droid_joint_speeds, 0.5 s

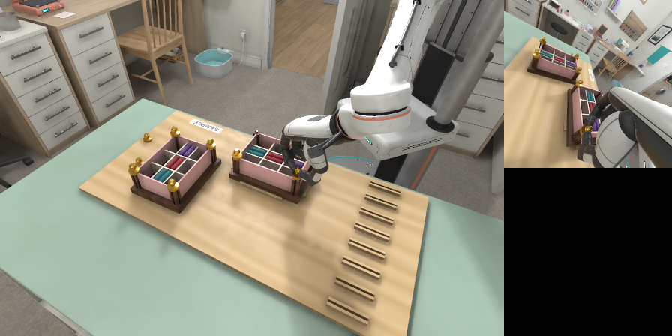R joints -43 31 78 -68 111 89, 565 295 105, 0 0 -100, 22 -98 0, 3, tips 25 49 154, 26 82 156, 9 64 89, -14 60 80, -31 60 73. Torso joints 393. Camera 853 740 632, -25 -67 -70, -94 35 1

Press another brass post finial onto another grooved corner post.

[0.00, -0.01, 0.03, 0.02, -0.03, 0.03, 1.00, 0.000, 0.000, 0.000, 0.000, 0.000, 0.000, 0.000, 0.000, 0.000, 0.000, 0.000, 0.000, 0.001, -0.002, 0.006, 0.000]
